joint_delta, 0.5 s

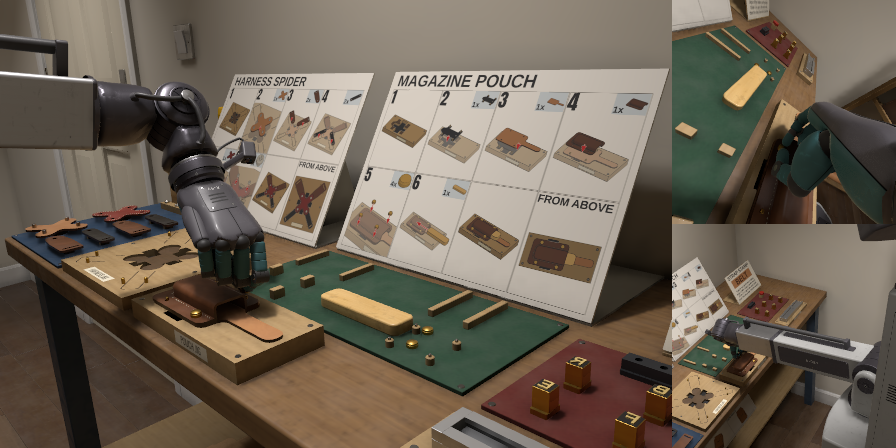R joints 0 81 136 -37 -82 95, 672 -112 32, 0 1 -100, 0 -100 -1, 0, tips 18 37 104, 19 57 104, 7 32 73, -8 29 67, -17 30 59. Torso joints 638. Base. Camera 385 -740 306, 54 80 -28, 82 -57 -6

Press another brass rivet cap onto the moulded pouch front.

R498494501493502511501t500502498i501497498m500500500r500500499l501500501 B500500500
